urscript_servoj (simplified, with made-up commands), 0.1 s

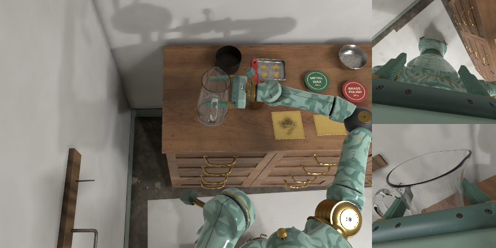R joints 122 70 -113 97 -4 14 -79, 676 -305 218, 78 60 -15, 58 -80 -18, 102. L joints 169 13 -94 73 -94 152 -172, 346 48 467, 0 0 -100, 0 -100 0, 110. Torso joints 199. Camera 344 159 1302, 26 -27 -93, -71 -70 0
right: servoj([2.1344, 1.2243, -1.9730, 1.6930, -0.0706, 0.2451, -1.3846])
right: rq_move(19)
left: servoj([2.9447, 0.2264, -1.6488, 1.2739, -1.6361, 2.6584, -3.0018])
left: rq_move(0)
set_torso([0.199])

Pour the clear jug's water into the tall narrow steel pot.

right: servoj([2.2618, 1.3346, -2.0990, 1.8845, -0.0263, 0.0333, -1.2179])
right: rq_move(43)
left: servoj([2.9442, 0.2295, -1.6456, 1.2789, -1.6352, 2.6561, -2.9967])
